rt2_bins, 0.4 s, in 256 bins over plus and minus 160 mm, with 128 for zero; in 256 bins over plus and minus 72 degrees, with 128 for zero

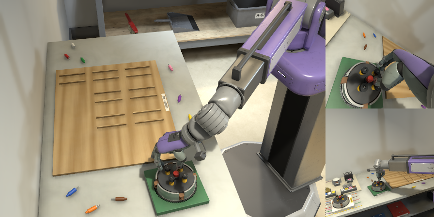R 654 247 945, 0 0 -100, 79 -62 0, 27, tips 14 28 121, 23 70 123, 7 69 123, -9 32 77, -18 31 69. Base. Camera 997 916 1847, -32 -67 -67, -90 43 0

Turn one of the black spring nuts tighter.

0 128 128 135 128 128 144 167 128 127 129 128 128 128 128 128 128 128 128 128 128 128 128 128 128 128
